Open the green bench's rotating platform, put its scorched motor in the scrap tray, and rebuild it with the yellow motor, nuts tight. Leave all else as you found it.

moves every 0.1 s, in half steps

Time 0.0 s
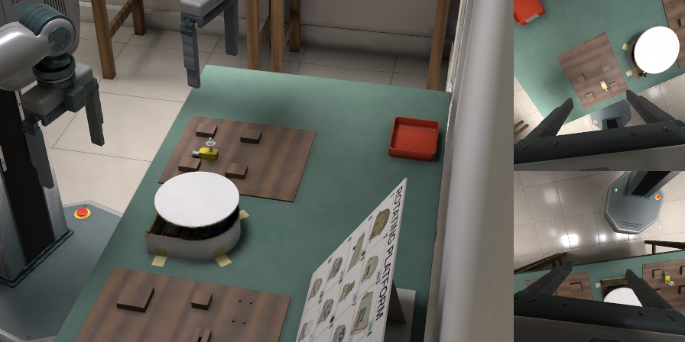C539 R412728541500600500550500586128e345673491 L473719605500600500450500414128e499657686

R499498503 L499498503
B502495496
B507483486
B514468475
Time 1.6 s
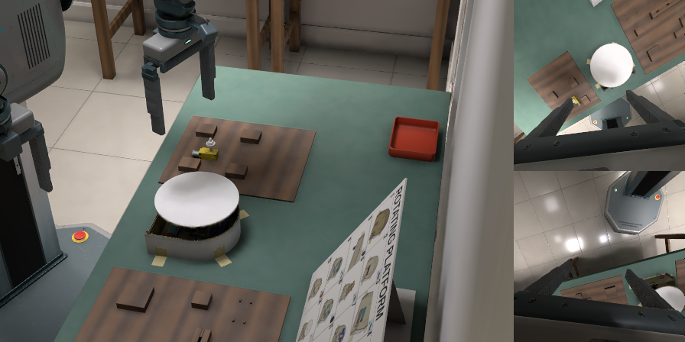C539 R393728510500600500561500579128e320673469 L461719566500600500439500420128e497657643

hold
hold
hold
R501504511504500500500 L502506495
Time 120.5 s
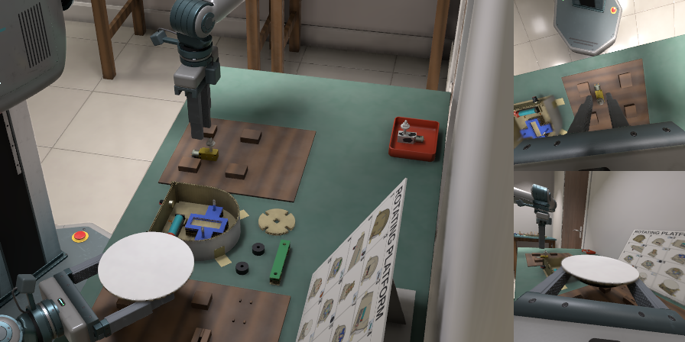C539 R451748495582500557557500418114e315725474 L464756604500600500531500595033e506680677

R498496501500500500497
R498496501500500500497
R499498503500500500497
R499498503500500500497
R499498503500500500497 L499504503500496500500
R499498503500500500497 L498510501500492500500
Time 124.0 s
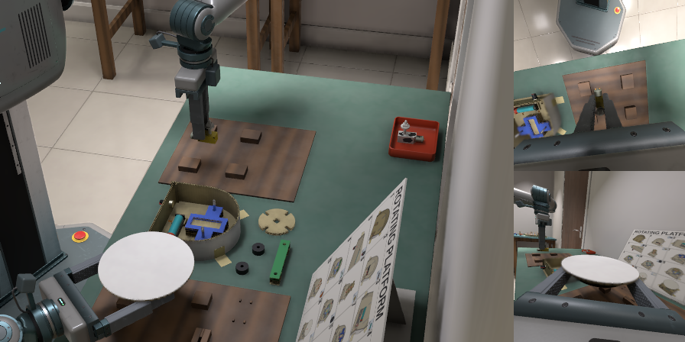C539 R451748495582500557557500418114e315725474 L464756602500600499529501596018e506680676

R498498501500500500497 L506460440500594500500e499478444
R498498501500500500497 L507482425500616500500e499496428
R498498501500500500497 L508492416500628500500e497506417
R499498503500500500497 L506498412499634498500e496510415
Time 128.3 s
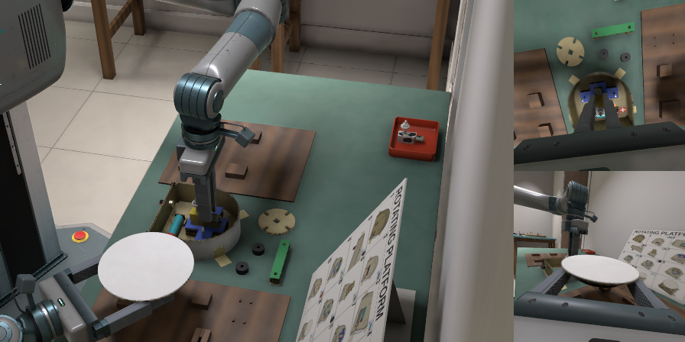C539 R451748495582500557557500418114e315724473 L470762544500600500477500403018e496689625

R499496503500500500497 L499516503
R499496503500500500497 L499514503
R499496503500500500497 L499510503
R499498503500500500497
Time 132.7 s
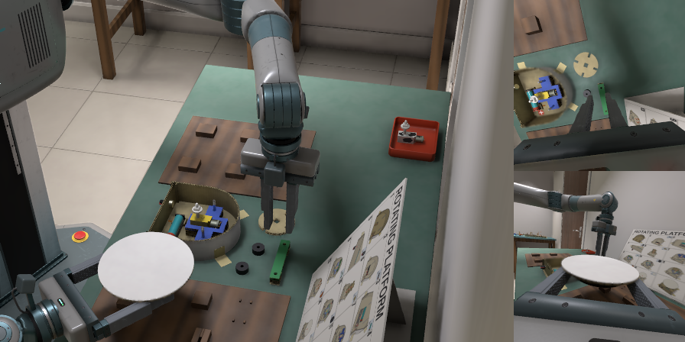C539 R451748495582500557557500418114e315724474 L505758528499600500596501473029e490686613

R499498503500500500497 L512538498498488496500
R499498503500500500497 L503522501
R499498503497500499497
R499498503497500499497
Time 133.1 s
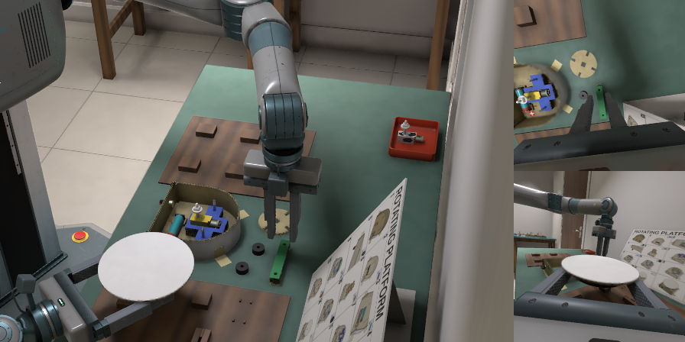C539 R451748495582500557557500418114e315724474 L506762528500600500597500476029e490689612

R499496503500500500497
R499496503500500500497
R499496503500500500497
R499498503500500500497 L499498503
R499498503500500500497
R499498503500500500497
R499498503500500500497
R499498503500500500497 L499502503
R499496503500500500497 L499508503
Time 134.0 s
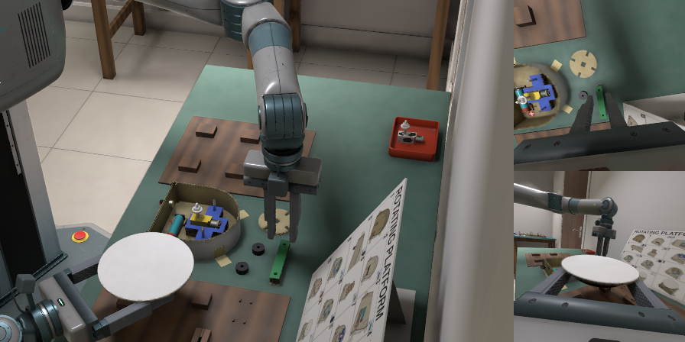C539 R451748495582500557557500418114e315724474 L506762528500600500597500476029e490689612

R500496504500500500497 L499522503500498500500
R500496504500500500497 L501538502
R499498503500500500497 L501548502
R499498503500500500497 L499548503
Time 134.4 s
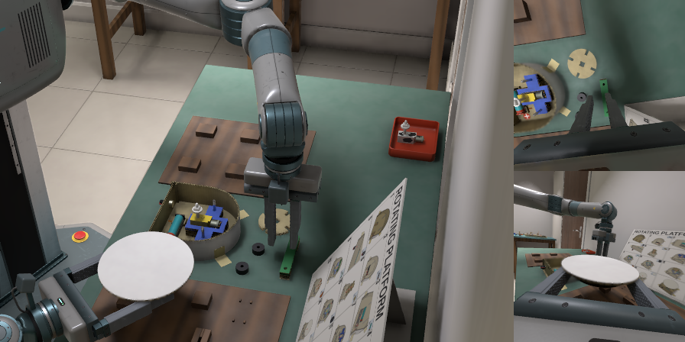C539 R451748495582500557557500418114e315724474 L506767528500600500597500477029e489692612

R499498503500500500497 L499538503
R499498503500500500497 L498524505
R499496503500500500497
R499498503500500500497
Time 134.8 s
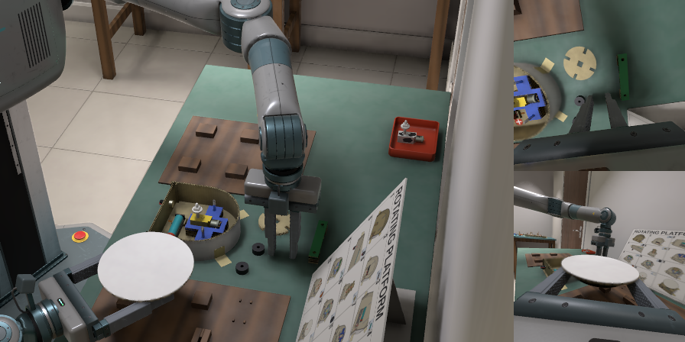C539 R451748495582500557557500418114e315724474 L506772528500600500597500477029e489695612

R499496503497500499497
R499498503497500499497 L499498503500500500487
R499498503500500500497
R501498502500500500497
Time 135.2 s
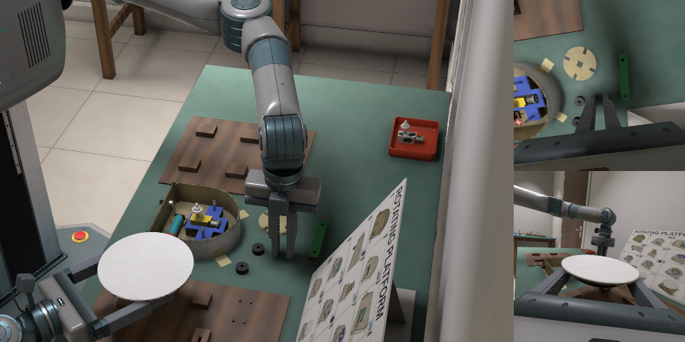C539 R451748495582500557557500418114e315724474 L506773528500600500597500477016e489695612

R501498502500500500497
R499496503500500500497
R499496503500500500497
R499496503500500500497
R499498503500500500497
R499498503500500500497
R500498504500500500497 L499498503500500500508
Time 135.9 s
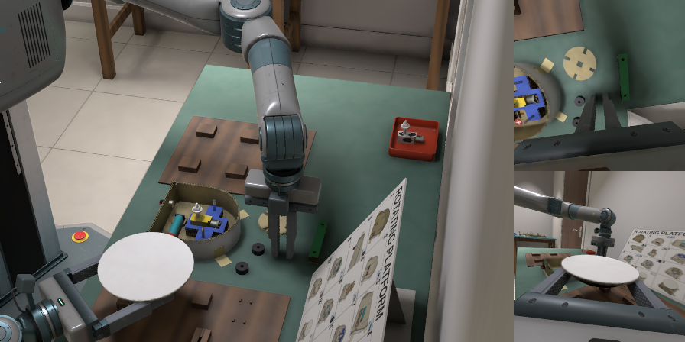C539 R451748495582500557557500418114e315724474 L506773528500600500597500477016e489695612

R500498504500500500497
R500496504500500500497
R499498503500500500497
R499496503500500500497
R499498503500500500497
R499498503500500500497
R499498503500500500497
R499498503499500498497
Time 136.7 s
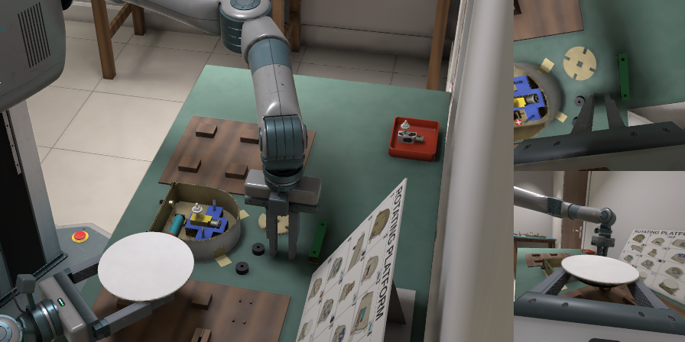C539 R451748495582500557557500418114e315724474 L506773528500600500597500477024e489695612

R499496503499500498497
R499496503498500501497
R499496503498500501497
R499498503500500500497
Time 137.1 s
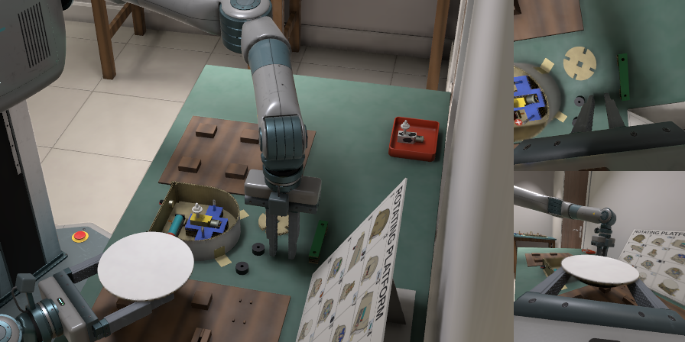C539 R451748495582500557557500418114e315724474 L506773528500600500597500477024e489695612

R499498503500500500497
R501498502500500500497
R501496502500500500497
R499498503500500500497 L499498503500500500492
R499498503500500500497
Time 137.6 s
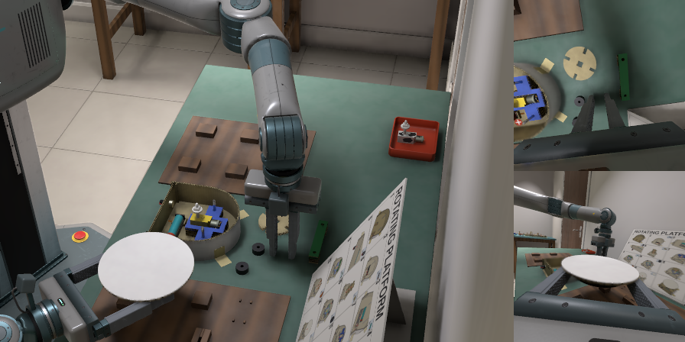C539 R451748495582500557557500418114e315724474 L506773528500600500597500477018e489695612

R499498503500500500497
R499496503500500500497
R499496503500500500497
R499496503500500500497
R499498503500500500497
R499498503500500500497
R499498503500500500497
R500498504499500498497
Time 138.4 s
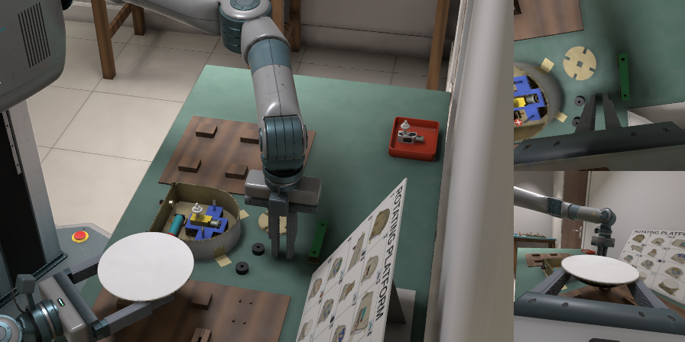C539 R451748495582500557557500418114e315724474 L506773528500600500597500477016e489695611

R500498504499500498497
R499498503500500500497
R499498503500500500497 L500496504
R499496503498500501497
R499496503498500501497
